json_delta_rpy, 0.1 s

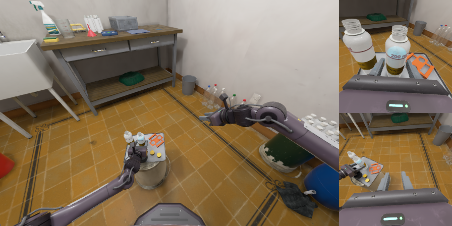R 564 -186 710, 61 47 -64, 61 -79 0, 32. L 560 196 458, 92 1 -39, 1 -100 0, 61. Base. Camera 136 0 1149, 72 0 -69, 0 -100 0

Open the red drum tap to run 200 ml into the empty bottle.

{"left": {"position": {"x": -15.2, "y": -0.2, "z": 7.2}}}
